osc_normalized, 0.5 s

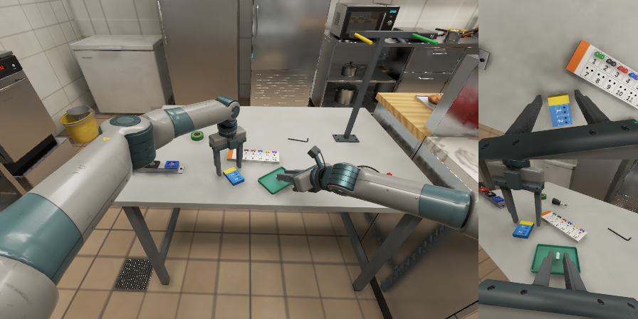R 754 -41 53, 61 53 -59, 66 -75 0, 24. L 791 171 21, 0 0 -100, 66 -75 0, 80. Camera 139 15 611, 76 13 -63, 17 -98 0

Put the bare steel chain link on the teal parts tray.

[-0.315, -0.275, 0.479, 0.000, -0.002, 0.007, -0.22, -0.001, -0.001, 0.702, -0.001, -0.002, -0.007, -0.82]
